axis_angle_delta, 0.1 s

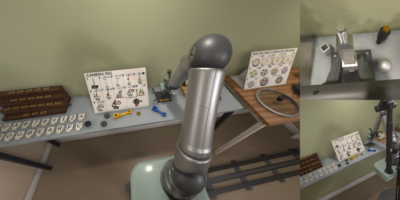R 622 -84 120, 68 0 -74, 0 -100 0, 25. Base. Camera 8 137 721, 64 -11 -76, -17 -99 0

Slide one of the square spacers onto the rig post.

position: 0.0 0.1 -3.4; rotation: -0.54 0.84 0.01 0.1; gripper: 0.0
